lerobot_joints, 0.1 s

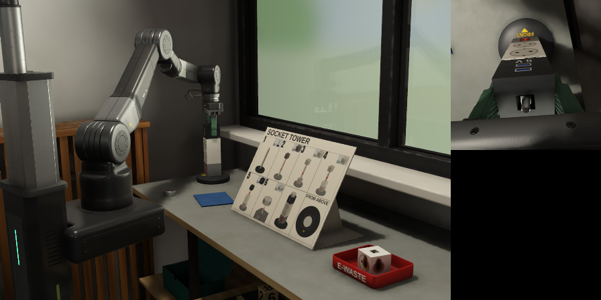R joints -25 60 42 0 78 56, 713 236 197, 0 0 -100, 52 86 0, 56. Torso joints 487. Base. Camera -772 -1286 575, 70 68 -21, 69 -72 -2
{"j1.pos": -25.3, "j2.pos": 60.0, "j3.pos": 41.9, "j4.pos": -0.1, "j5.pos": 78.2, "j6.pos": 56.4, "grip.pos": 51, "t1.pos": 486.7, "forward.pos": 0.0, "left.pos": 0.0, "turn_left.pos": 0.0}

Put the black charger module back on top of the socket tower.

{"j1.pos": -25.2, "j2.pos": 60.1, "j3.pos": 42.3, "j4.pos": 0.3, "j5.pos": 77.5, "j6.pos": 56.2, "grip.pos": 71, "t1.pos": 486.7, "forward.pos": 0.0, "left.pos": 0.0, "turn_left.pos": 0.0}
